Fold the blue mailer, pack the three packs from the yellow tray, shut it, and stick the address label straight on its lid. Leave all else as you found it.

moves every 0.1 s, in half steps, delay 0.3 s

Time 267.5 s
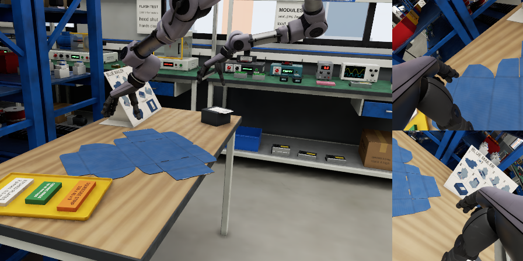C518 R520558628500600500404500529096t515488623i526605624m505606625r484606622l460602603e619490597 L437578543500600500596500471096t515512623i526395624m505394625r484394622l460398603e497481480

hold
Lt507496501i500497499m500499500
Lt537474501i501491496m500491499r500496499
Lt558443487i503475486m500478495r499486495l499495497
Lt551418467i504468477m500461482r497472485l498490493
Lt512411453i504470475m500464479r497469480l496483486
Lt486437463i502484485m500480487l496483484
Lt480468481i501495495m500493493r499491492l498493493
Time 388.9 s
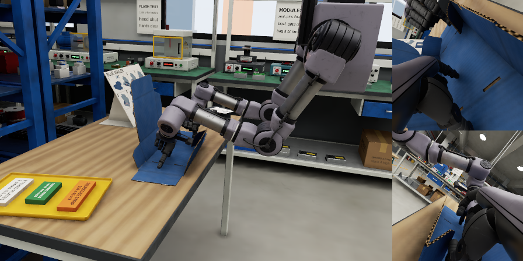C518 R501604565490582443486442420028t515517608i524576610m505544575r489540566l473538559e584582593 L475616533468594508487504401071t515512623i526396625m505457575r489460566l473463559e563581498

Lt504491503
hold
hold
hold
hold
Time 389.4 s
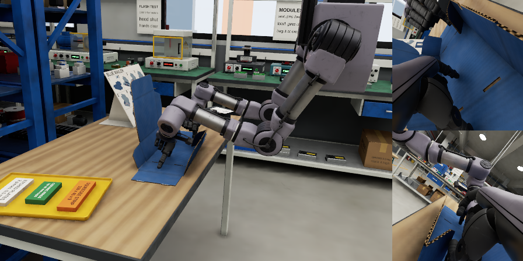C518 R501604565490582443486442420028t516517608i524576610m505544575r489540566l473538559e584582593 L475616533468594508487504401071t515513623i526396625m505457575r489460566l473463559e563581498

Lt504491503
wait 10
Lt504492503
R501500503
R486500519501512498500t500501500
R472502539501524498500
R473502552500530500500 Lt504493502
R481500558499532502500
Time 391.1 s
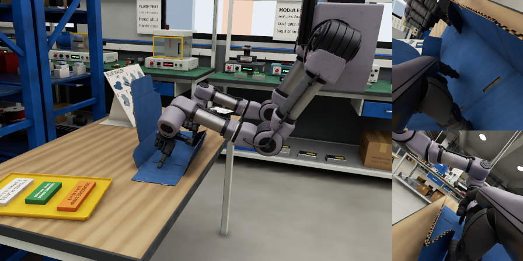C518 R501604565490582443486442420029t516516608i524576610m505544575r489540566l473538559e584582593 L475616533468594508487504401071t515512623i526396625m505457575r489460566l473463559e563581498

R496498568500526500500t500499500
R507492572500520500500
R509462555
R507438528 Lt504492503
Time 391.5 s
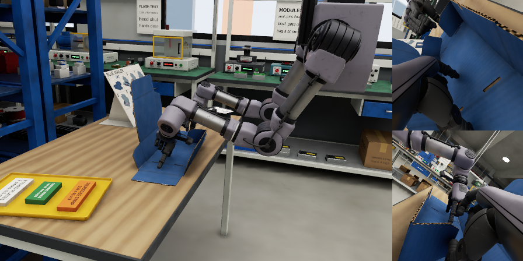C518 R495604575479582446470442424028t516517608i524576610m505544575r489540566l473538559e587582600 L475616533468594508487504401071t515513623i526396625m505457575r489460566l473463559e563581498

R502452508 Lt504491503
hold
hold
R503502499
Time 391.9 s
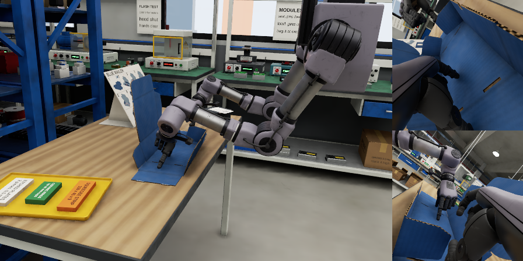C518 R495596587474582449463443427029t515516608i524576610m505544575r489540566l473538559e591582610 L475616533468594508487504401071t515513623i526397625m505457575r489460566l473463559e563581498

hold
hold
R505516526509504494500
R509534555520508486500
R510548579529512483500
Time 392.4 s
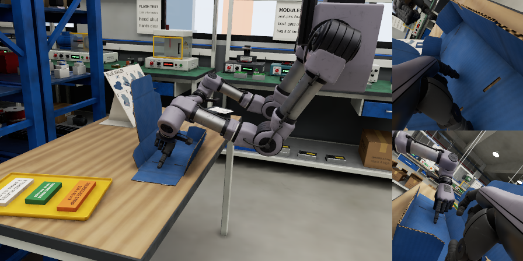C518 R495594587474582448463442427029t515516608i524576610m505544575r489540566l473538559e591581611 L475616533468594509487504401071t515513623i526396625m505457575r489460566l473463559e563581498

R511556593533514480500
R510560602537514478500
R510558598537512478500
R508550580530512481500
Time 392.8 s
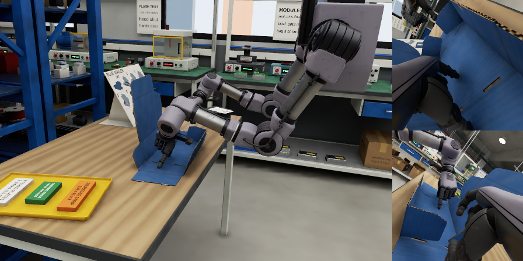C518 R496600598479589460455455423029t515516608i524576610m505544575r489540566l473538559e591580614 L475616533468594508487504401071t515512623i526396625m505457575r489460566l473463559e563581498

R508540564524510487500 Lt504493502
R506522536516504493500
R504508512507502497500
Li499512502
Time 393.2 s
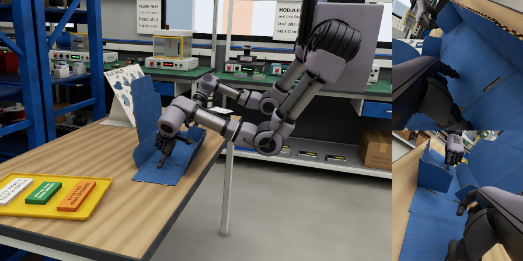C518 R498613619491598485443482420029t515516608i524576610m505544575r489540566l473538559e589578618 L475616533468594508487504401071t515512623i526396625m505457575r489460566l473463559e563581498

hold
hold
Lt505492503i499513503
R503502499 Lt505491503
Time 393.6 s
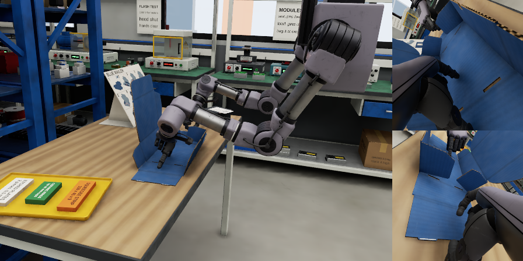C518 R498615624494599492440489421029t515516608i524576610m505544575r489540566l473538559e588577619 L475616533468594508487504401071t515513623i526397625m505457575r489460566l473463559e563581498

hold
R503502499
hold
hold
